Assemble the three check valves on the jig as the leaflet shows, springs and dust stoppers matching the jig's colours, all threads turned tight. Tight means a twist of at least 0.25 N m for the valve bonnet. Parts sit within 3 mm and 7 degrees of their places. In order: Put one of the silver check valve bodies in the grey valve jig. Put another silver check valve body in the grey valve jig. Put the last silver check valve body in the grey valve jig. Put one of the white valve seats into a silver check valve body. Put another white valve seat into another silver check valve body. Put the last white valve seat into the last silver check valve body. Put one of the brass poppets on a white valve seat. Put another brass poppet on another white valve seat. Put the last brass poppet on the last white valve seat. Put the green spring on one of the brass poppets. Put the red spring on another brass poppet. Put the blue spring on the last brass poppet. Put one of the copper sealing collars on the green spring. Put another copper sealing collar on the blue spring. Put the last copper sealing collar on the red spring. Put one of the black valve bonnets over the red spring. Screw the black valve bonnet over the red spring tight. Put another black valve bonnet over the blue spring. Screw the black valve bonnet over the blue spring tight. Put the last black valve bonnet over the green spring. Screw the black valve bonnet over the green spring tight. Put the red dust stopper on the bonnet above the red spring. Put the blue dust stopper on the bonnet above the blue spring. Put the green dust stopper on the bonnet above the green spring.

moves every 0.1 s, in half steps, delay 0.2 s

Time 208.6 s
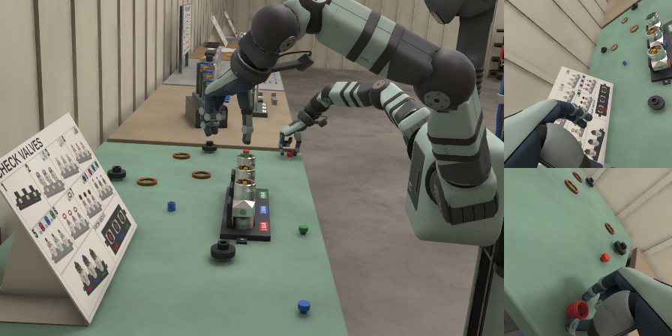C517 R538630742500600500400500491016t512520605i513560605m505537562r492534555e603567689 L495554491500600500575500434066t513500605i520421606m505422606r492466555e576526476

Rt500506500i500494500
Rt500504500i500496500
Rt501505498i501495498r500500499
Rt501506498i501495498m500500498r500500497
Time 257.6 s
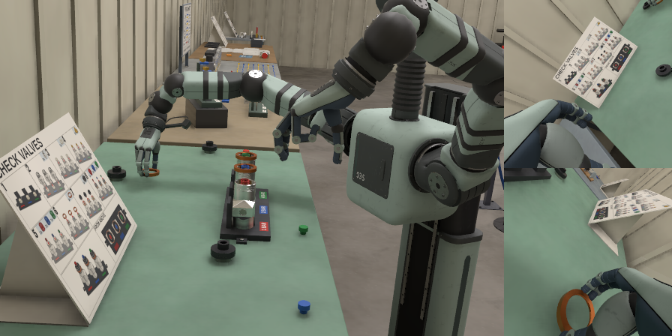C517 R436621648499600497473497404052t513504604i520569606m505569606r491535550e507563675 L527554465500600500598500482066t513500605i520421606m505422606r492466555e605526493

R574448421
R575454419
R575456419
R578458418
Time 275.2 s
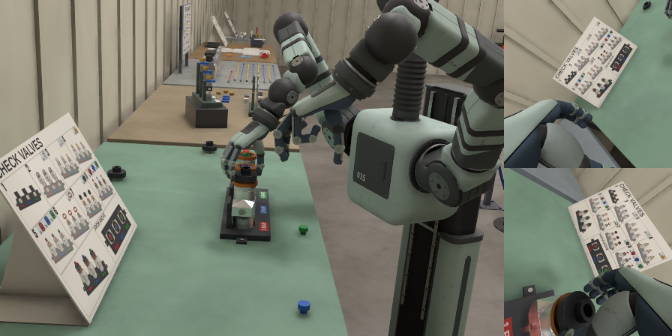C517 R503598574501600500419501442057t513504605i517574605m504574605r490574602e526523651 L527554465500600500598500482066t513500605i520421606m505422606r492466555e605526493

R502500505500396500500
R503500503500394500500
R503498503500394500500
R501498503500394500500
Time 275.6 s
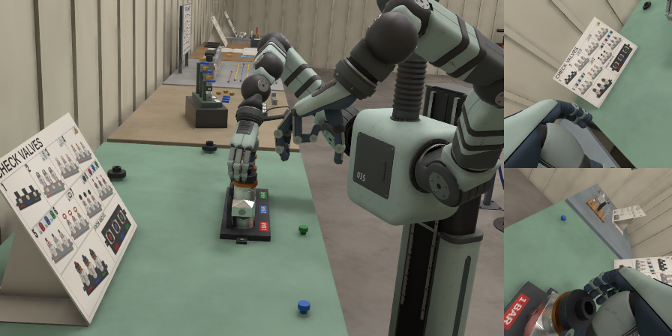C517 R503598575500600500485500401057t513504605i517574605m504574605r490574602e517537666 L527554465500600500598500482066t513500605i520421606m505422606r492466555e605526493

R500500504500396500500
R502500505500396500500
R503498503500394500500
R501498503500394500500
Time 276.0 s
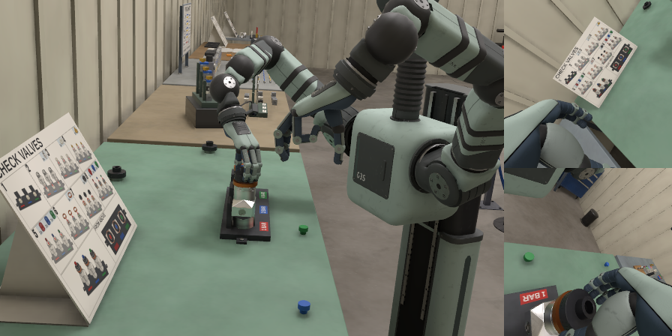C517 R503598575500600500560500420057t513504605i517574605m504574605r490574602e513537658 L527554465500600500598500482066t513500605i520421606m505422606r492466555e605526493

R501498503500396500500
R502498501500396500500
R501498503500402500500
R500498504502440501500
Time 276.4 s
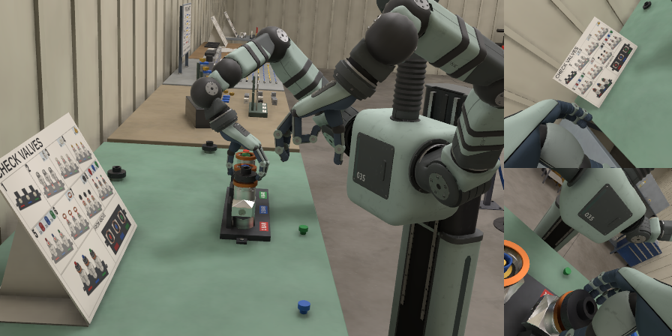C517 R503598576500600500599500488057t513504605i517574605m504574605r490574602e516529634 L527554465500600500598500482066t513500605i520421606m505422606r492466555e605526493

R500500504502480501500
R500500504
hold
Rt500501500i500498500m500498500r500499500
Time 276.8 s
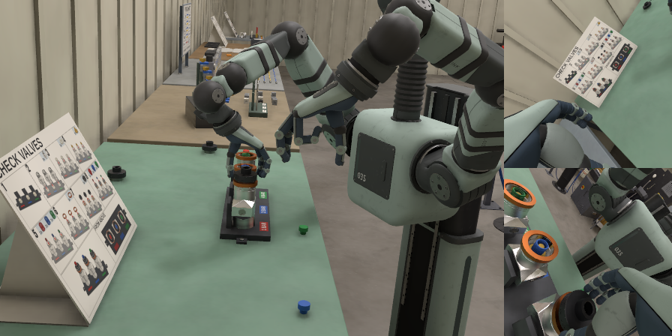C517 R503598575500600500594500535057t513504605i517574605m504574605r490574602e524526618 L527554464500600500598500482066t513500605i520421606m505422606r492466555e605526493

R501500503t500503500m500499500
R500500504498500499500t500508500i500495500m500498500
Rt500502500i500497500m500497500r500497500
Rt500503500i500495500m500495500r500495500
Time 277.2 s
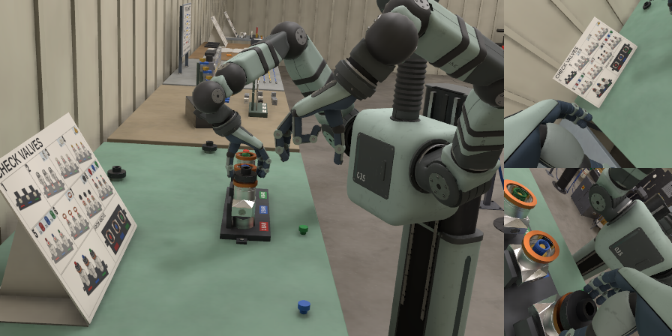C517 R502598576500600500594500534055t513505605i517573605m504573605r490574602e524526618 L527554465500600500598500482066t513500605i520421606m505422606r492466555e605526493

Rt500504500i500495500m500495500r500495500
Rm500499500r500495500
Rt500501500i500499500r500495500
Rt500505499i500497500m500498499
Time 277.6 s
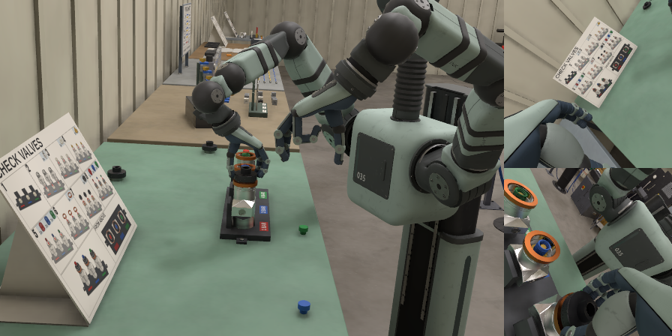C517 R502598576501600500594500535048t513509605i517569605m504570606r490569602e524526619 L527554465500600500598500482066t513500605i520421606m505422606r492466555e605526493

Rt500510499i500495500m500496499
Rt500511499i500494500
R501500503500524500500t500511499i500492499m500495499r500498500
R504502502500566500500t500511499m500494499
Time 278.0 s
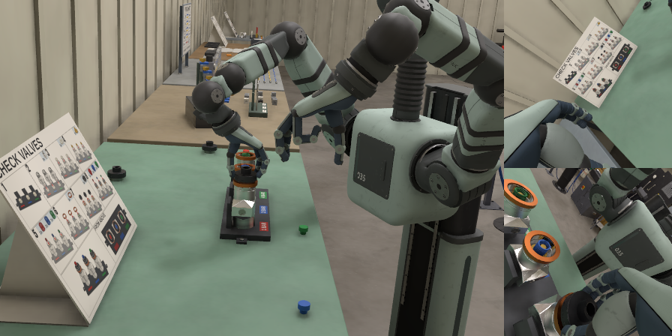C517 R502598576501600500594500535046t513511604i517568605m504570605r490565602e524526619 L527554465500600500598500482066t513500605i520421606m505422606r492466555e605526493

R503504503500596500500
R503504503500604500500t500512499e457530617
R502502501500606500500
R501502498500606500500
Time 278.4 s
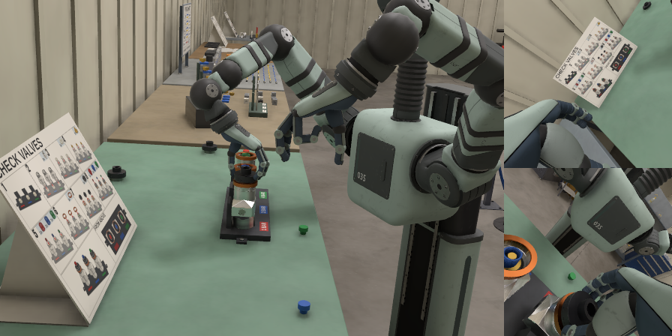C517 R503598576500600500599500483045t513511605i518567605m504569605r490564602e517529633 L527554465500600500598500482066t513500605i520421606m505422606r492466555e605526493

R501504498500606500500
R501504498499606502500
R499504497499606502500
R499504497500606500500
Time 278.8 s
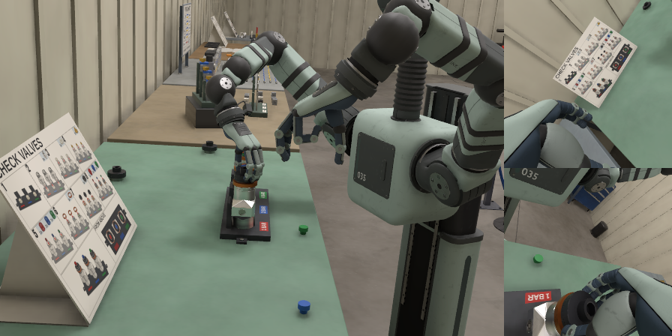C517 R504598575500600500556500417045t513511605i518568605m504569605r490564602e514535656 L527554465500600500598500482066t513500605i520421606m505422606r492466555e605526493

R499504497500606500500
R499502497499606502500
R496502498499606502500
R496502498499606502500e533446429
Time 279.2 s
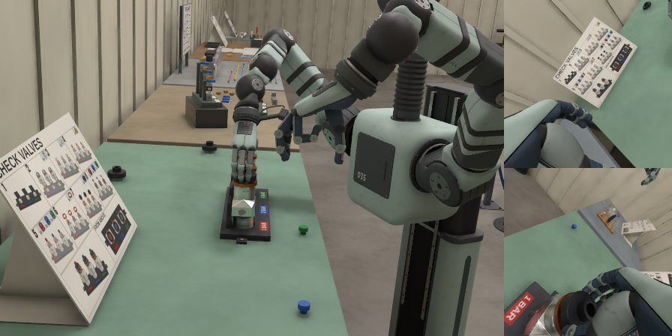C517 R504598574501600500480500402045t513510605i518567605m504569605r490564602e520534666 L527554465500600500598500482066t513500605i520421606m505422606r492466555e604526493

R498502499499606502500e529448404
R497502501499606502500
R497502501502606501500
R498502504502606501500m500497500r500499500e549476371
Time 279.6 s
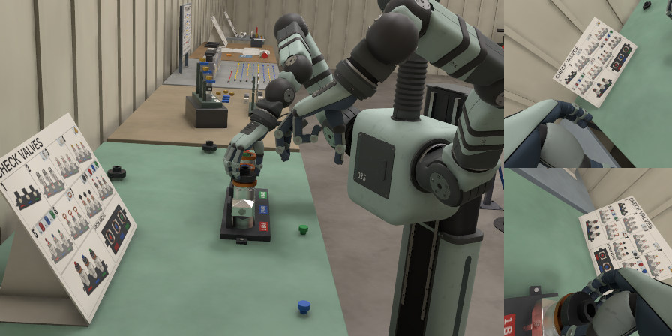C517 R503598574501600499416501446045t513510605i518567605m504569605r490564602e527522652 L527554465500600500598500482066t513500605i520421606m505422606r492466555e604526493

R498502504501606503500
R498502505499606502500e543504383
R499500506499582502500t501506500i499497500m500498500e539506412
R502500505500538500500t501500500i500500501m500499500r500500499
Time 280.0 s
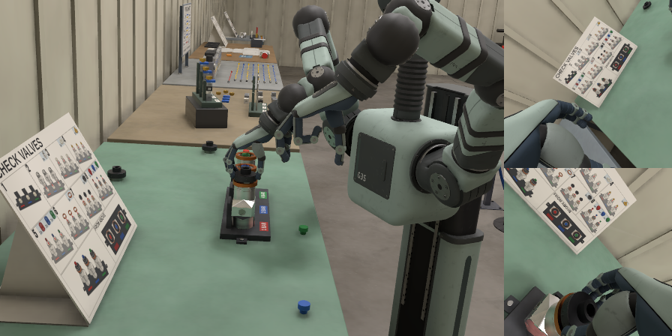C517 R502598573501600500403501523045t512510605i518567605m504569605r490564602e538516625 L527554464500600500598500482066t513500605i520421606m505422606r492466555e604526493

R502500505500510500500t500499500i500501500m500501500r500501500
Rt500499500
Rt500499500i500501500m500501500r500502500
Rt500499500i500501500m500502500r500502500
